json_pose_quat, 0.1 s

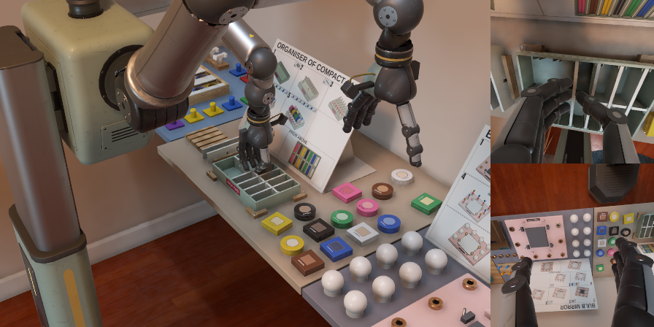R 390 -502 424, 0 0 -100, 0 100 0, 126, tips 0 -75 145, 23 74 147, 0 74 147, -23 74 147. L 458 34 55, 0 12 -99, 1 -99 -12, 6, tips 0 15 144, 23 -9 146, 0 -9 146, -23 -9 146. Base. Camera -323 -1212 1020, 43 72 -55, 85 -53 -3
{"right": {"position": [0.390, -0.502, 0.424], "rotation": [0.001, 0.000, -1.000, -0.001], "gripper": 0.126, "thumb": [0.000, -0.075, 0.145], "index": [0.023, 0.074, 0.147], "middle": [0.000, 0.074, 0.147], "ring": [-0.023, 0.074, 0.147]}, "left": {"position": [0.458, 0.034, 0.055], "rotation": [0.062, -0.998, -0.005, 0.000], "gripper": 0.006, "thumb": [0.000, 0.015, 0.144], "index": [0.023, -0.009, 0.146], "middle": [0.000, -0.009, 0.146], "ring": [-0.023, -0.009, 0.146]}, "base": [0.000, 0.000, 0.000]}

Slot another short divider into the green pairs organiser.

{"right": {"position": [0.390, -0.502, 0.425]}, "left": {"position": [0.458, 0.038, 0.069], "rotation": [0.062, -0.998, -0.006, 0.001], "gripper": 0.009, "index": [0.023, -0.012, 0.147], "middle": [0.000, -0.012, 0.146], "ring": [-0.023, -0.012, 0.147]}}
